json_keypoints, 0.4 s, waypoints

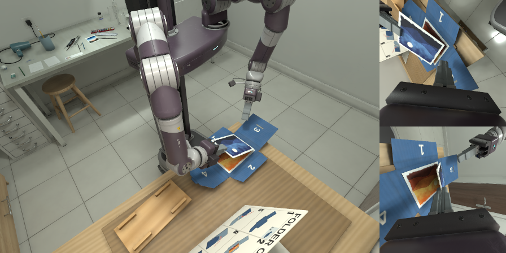R 409 -213 885, 11 86 -49, 5 49 87, 1. L 379 -8 872, 24 -62 -75, -26 70 -67, 0. Base. Camera 688 -623 1558, -50 46 -74, 73 68 -7
{"right": {"points": [396.0, -316.4, 943.8, 408.2, -217.7, 875.8, 409.4, -207.5, 894.1]}, "left": {"points": [350.2, 66.8, 961.3, 376.6, -0.8, 865.2, 381.8, -14.7, 878.5]}, "base": [0.0, 0.0, 0.000]}

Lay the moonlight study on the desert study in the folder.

{"right": {"points": [395.0, -316.0, 933.4, 407.5, -217.3, 865.6, 408.6, -207.4, 883.1]}, "left": {"points": [350.4, 67.3, 961.0, 376.8, -0.4, 865.0, 382.1, -14.4, 878.4]}, "base": [-0.2, -0.2, 0.000]}
